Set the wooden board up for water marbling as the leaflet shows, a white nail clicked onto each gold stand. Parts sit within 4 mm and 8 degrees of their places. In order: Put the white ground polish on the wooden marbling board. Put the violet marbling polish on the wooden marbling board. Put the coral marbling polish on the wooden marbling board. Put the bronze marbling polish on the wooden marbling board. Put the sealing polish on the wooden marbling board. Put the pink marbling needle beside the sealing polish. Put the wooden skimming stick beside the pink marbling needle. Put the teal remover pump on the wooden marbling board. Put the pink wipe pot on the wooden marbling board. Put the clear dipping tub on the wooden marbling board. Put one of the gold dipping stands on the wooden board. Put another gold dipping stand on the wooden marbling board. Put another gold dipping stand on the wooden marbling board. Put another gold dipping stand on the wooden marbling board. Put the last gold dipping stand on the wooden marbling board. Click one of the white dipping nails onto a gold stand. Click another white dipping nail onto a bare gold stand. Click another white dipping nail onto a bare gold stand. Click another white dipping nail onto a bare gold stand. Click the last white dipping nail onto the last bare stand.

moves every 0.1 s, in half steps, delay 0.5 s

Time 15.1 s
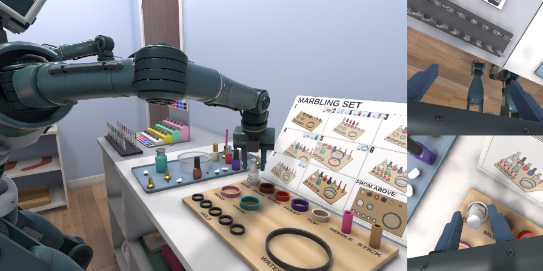C513 R537569425509595528595500469040e481500357 L400520526501600500565499424110e328478544

R476490599498514501500e516476568
R475512611500516500500
R475522606502516499500
R478530587500514500500
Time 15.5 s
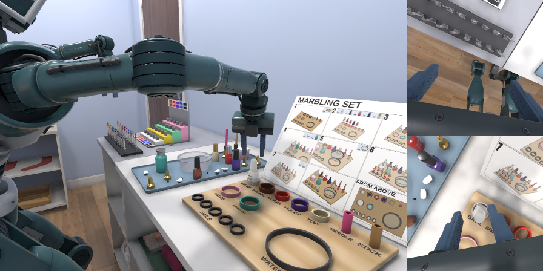C513 R537557429510595528594500467040e481497357 L400520526501600500565499424110e328478544

R486530558500510500500
R494518531
hold
R500500500
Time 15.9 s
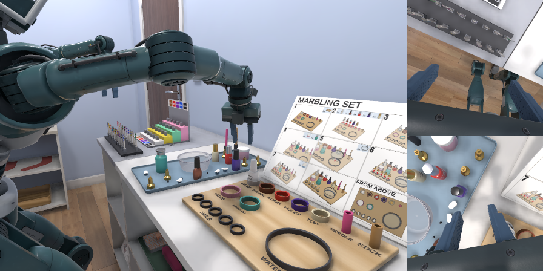C513 R532555450513596527590500457040e484492370 L400520526501600500565499424110e328478544

hold
R500502500
R503514501
R506528499
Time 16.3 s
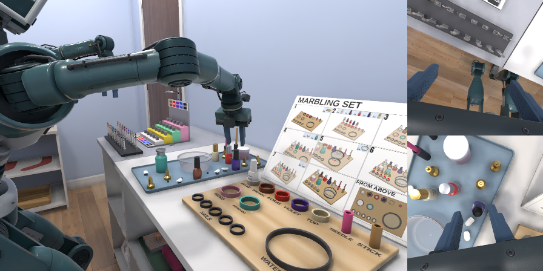C513 R529560461514596526588500452040e486493382 L400520526501600500565499424110e328478544

R504540500
R503542501
R501538502
R500530500
R500516500
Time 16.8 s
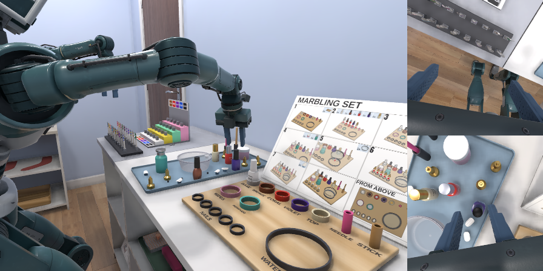C513 R529561461514595526588500452040e486494382 L400520526501600500565499424110e328478544

hold
hold
R500500500500500500460
hold
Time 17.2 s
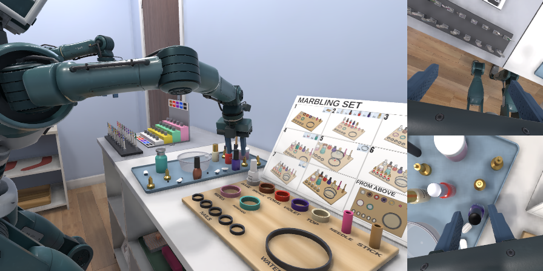C513 R530570461514596526588500452040e486498383 L400520526501600500565499424110e328478544

hold
hold
hold
hold
